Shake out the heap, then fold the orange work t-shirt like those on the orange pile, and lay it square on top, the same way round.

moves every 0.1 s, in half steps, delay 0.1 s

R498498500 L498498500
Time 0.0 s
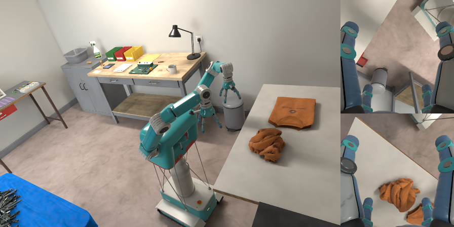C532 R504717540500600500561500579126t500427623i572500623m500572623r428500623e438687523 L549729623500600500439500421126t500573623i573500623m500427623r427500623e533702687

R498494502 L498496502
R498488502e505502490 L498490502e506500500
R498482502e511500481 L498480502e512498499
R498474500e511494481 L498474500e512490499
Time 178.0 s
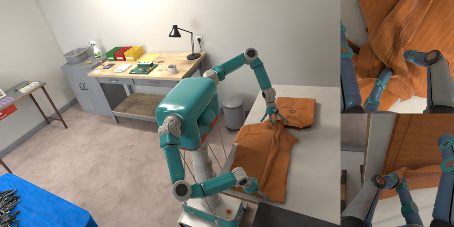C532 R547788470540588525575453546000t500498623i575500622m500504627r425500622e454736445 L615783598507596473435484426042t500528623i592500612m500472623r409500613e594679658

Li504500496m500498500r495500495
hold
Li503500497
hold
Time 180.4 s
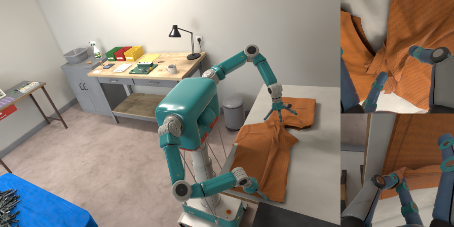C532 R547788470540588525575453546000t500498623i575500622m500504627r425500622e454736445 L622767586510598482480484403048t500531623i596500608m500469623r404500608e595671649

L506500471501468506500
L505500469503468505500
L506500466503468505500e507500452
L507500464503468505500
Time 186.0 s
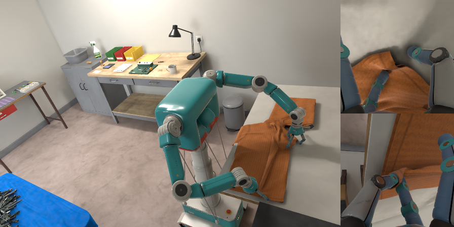C532 R547788470540588525575453546000t500498623i575500622m500504627r425500622e454736445 L636794558500600501561501421041t500527623i595500610m500473623r405500610e595706604

L498508501t500495500
Lt500495500
Lt500495500
Lt500495500
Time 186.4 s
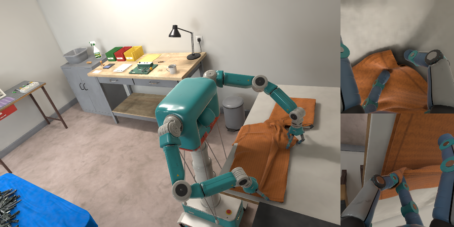C532 R547788470540588525575453546000t500498623i575500622m500504627r425500622e454736445 L636795558500600501561501421033t500521623i595500610m500474622r405500610e595705604

Lt500495500
Lt500495500m500498501
Lt500495500
Lt500495500
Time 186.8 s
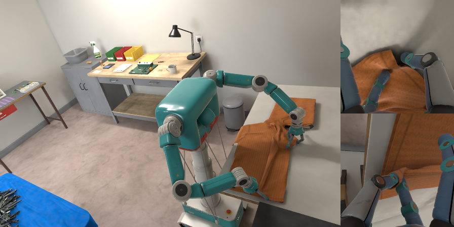C532 R547788470540588525575453546000t500498623i575500622m500504627r425500622e454736445 L636795558500600501561500421028t500516623i595500610m500474622r405500610e595705604

Lt500495500m500498501
Lt500496500
Lt500496500
Lt500496500m500498501
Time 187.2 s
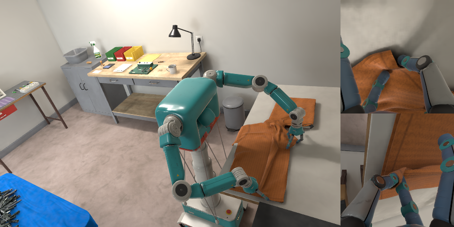C532 R547788470540588525575453546000t500498623i575500622m500504627r425500622e454736445 L636795558500600500561500421023t500510623i595500610m500474622r405500610e595705605

Lt500496500
Lt500496500m500497501
Lt500496500
Lt500496500
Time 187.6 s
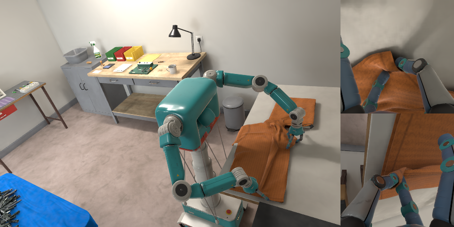C532 R547788470540588525575453546000t500498623i575500622m500504627r425500622e454736445 L636795557500600500561500421017t500504623i595500610m500473622r405500610e595705605

Lt500496500
Lt500497500
Lt500491494i500500499m500513496r500500499
Lt500481485i498500502m500529487r502500502
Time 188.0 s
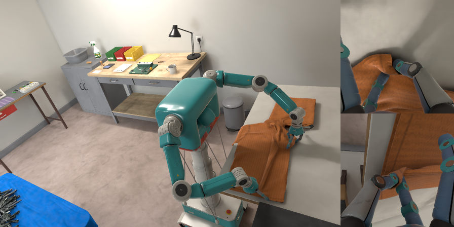C532 R547788470540588525575453546000t500498623i575500622m500504627r425500622e454736445 L636795558500600500561500421010t500498622i595500610m500475621r405500610e595705605

Lt500476477i495500504m500537476r505500504
Lt500479481i495500504m500532479r505500504
Lt500480481i495500504r505500504
Li495500504r505500504
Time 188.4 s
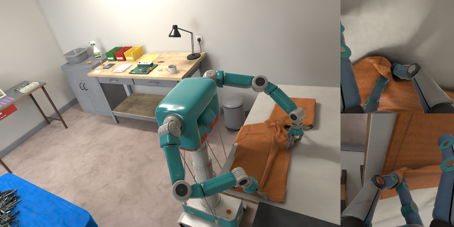C532 R547788470540588525575453546000t500498623i575500622m500504627r425500622e454736445 L636795557500600500561500421000t500494619i589500615m500481619r411500614e595706605

hold
hold
Lt500479481
Lr502500501
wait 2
Lr504500502
Lt500479480r505500503
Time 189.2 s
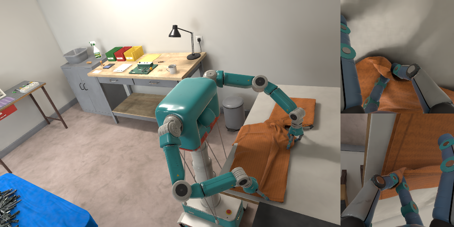C532 R547788470540588525575453546000t500498623i575500622m500504627r425500622e454736445 L636795557500600500561500421000t500494619i585500617m500481619r416500618e595706605

Lr505500503
Lr505500503
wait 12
L497500506
L493500509
L493498511
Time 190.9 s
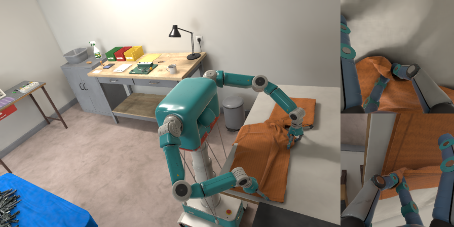C532 R547788470540588525575453546000t500498623i575500622m500504627r425500622e454736445 L635795558500600500561500421000t500494619i585500617m500481619r418500619e595705605

L493498511
L493498511
L493496511
L493496511
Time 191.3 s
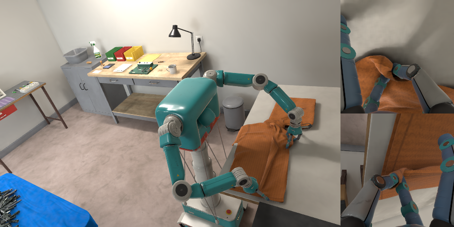C532 R547788470540588525575453546000t500498623i575500622m500504627r425500622e454736445 L634795560500600500561500421000t500494619i585500617m500481619r418500619e596703608

L492496510
hold
hold
hold
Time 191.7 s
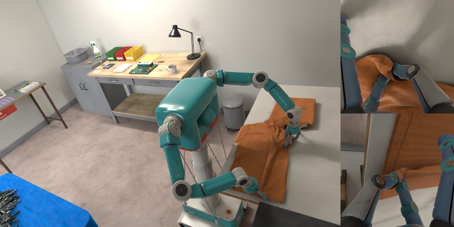C532 R547788470540588525575453546000t500498623i575500622m500504627r425500622e454736445 L633795561500600500562500421000t500494619i585500617m500481619r419500620e597702609

hold
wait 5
R502492499 L497482502
R503486498 L494468501
R507482496 L494458501m500532478r502500501
